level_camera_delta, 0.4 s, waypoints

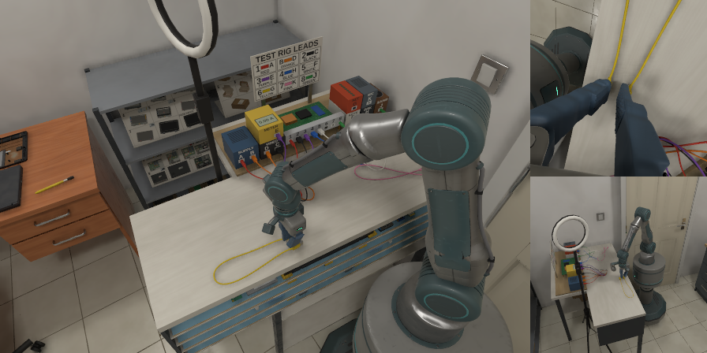R 21 832 531, 4 100 3, -49 -1 87, 14. Base. Camera 873, -4 73 68, 100 6 0

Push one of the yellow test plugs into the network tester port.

R497523498500500500500
